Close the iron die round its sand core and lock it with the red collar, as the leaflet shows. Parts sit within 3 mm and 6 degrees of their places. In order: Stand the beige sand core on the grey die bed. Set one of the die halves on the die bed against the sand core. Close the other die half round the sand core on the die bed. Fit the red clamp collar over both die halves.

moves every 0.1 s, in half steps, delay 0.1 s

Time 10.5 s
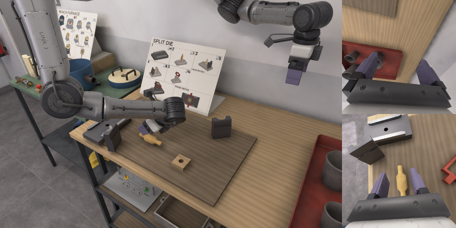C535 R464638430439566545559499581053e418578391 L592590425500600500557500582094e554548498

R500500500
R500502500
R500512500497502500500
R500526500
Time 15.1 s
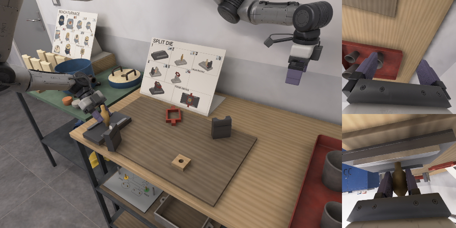C535 R418643452555575463556500583032e363563408 L592590425500600500557500582094e554548498

hold
R500500500
hold
hold
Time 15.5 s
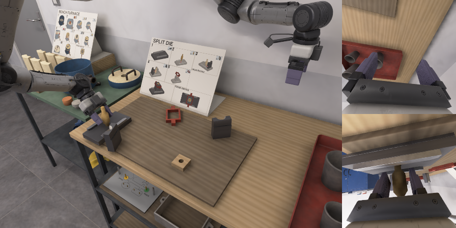C535 R418644452555575463556500583047e364563408 L592590425500600500557500582094e554548498

hold
hold
hold
hold
R500498500
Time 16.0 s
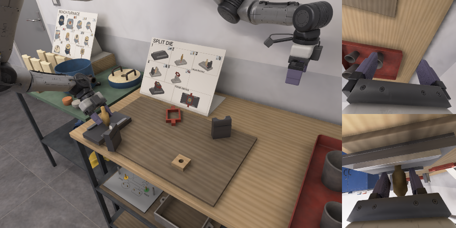C535 R418644452555575463556500583047e364563408 L592590425500600500557500582094e554548498

R500482500
R500462500
R497438500
R499424499501500501500e472476477
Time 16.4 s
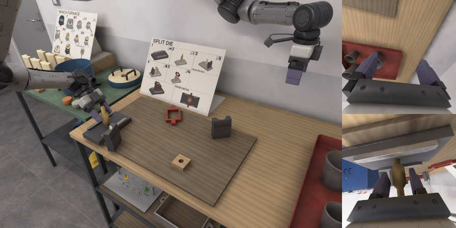C535 R418636452555575463556500583047e360560406 L592590425500600500557500582094e554548498

R500432500506500508500e478478477
R501452499513500518500e482484478
R501470499519500529500e488488481
R501480499525500537500e495494479
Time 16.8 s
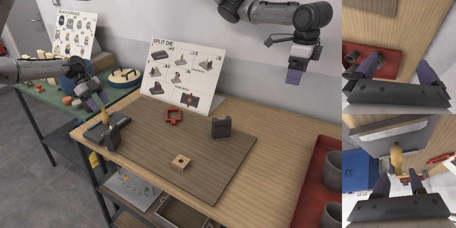C535 R418625452544584470556500583047e356557402 L592591425500600500557500582094e554548498

R501486499528500540500
R503490500530500541500
R501494501530500541500
R501498501527500539500
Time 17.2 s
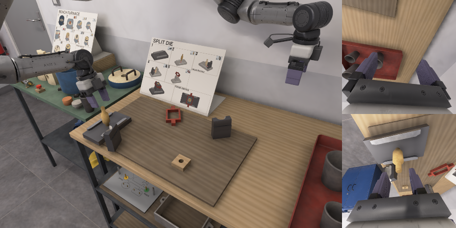C535 R418623452517598489556499583047e357557398 L592591425500600500557500582094e554548498

R500504500519500529500
R500508500515500519500
R499506501507500510500
hold
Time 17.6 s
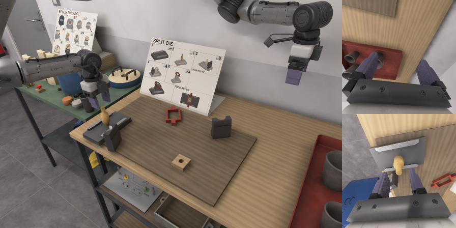C535 R419624452501600500556499583047e360559397 L592590425500600500557500582094e554548498

hold
hold
R508494486500494500540e509504481
R517492467500486500540
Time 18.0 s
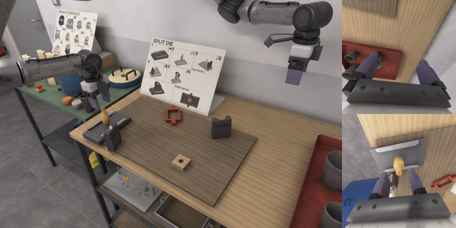C535 R419623451501600500555499583047e361559396 L592591425500600500557500582094e554548498

R533502435500476500540
R544514415500468500540
R551526405500462500537
R549532409500462500500
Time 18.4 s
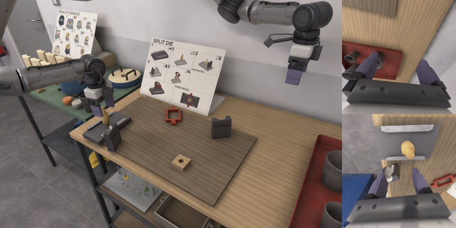C535 R427626435501600500536499593069e368560382 L592590425500600500557500582094e554548498

R537534431500472500500e542500441
R523530455500484500500
R509518481500492500500
R503506494
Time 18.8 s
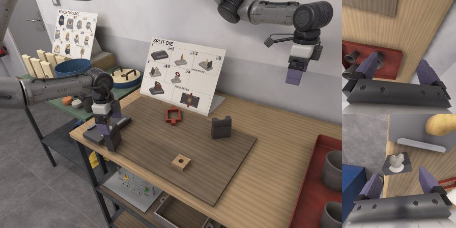C535 R433631425501600501522499598088e374560373 L592590425500600500557500582094e554548498

hold
hold
R500512500499500501500
R500528500
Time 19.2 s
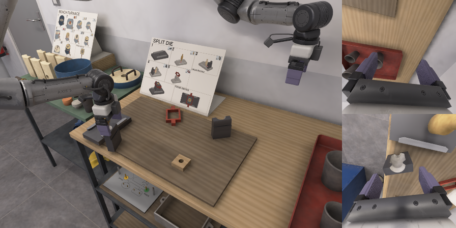C535 R433632425500600500521500598088e374561374 L592591425500600500557500582094e554548498

R500544500
R500554500
R500548500
R500536500500500500470
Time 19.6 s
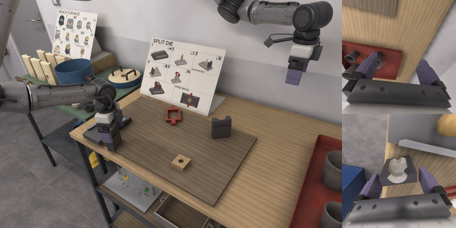C535 R433642425500600500521500598088e376563376 L592590425500600500557500582094e554548498

R500520500
R500510500
R500504500
hold
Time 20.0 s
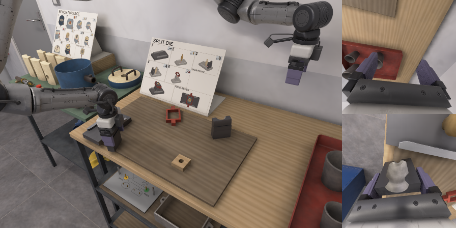C535 R433645425500600500521500598070e377564377 L592590425500600500557500582094e554548498

hold
hold
hold
R499480501
R499454504499496501500
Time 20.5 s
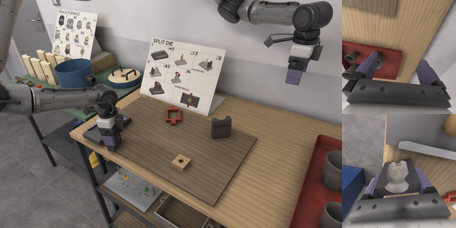C535 R433644425500600500521500598070e376563377 L592591425500600500557500582094e554548498

R499418518500486500500e494488486
R498392537500474500500e497492489
R498392561500456500500e509506503
R497410585501438499500
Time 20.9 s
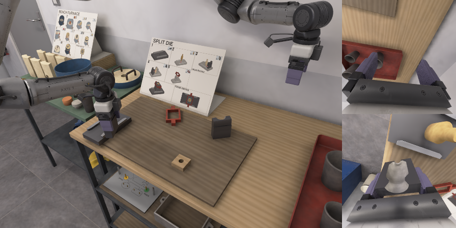C535 R432625432500600499503501600070e376563375 L592590425500600500557500582094e554548498

R498440605501424499500
R497466615500414500500
R497500615500414500500
R498526608503418500500e574542556
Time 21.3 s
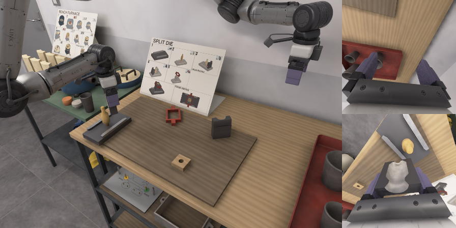C535 R431619454501600499446501584070e386571386 L592590425500600500557500582094e554548498

R496554589501432501500e568534547
R498570567500448500500
R498566540500470500500
R499550518500488500500
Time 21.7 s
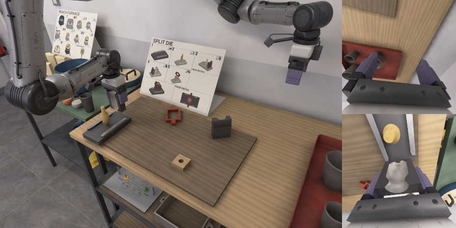C535 R431632469501600500418501557070e398577395 L592590425500600500557500582094e554548498

R499526504501496501500
hold
hold
R498506496499502501500
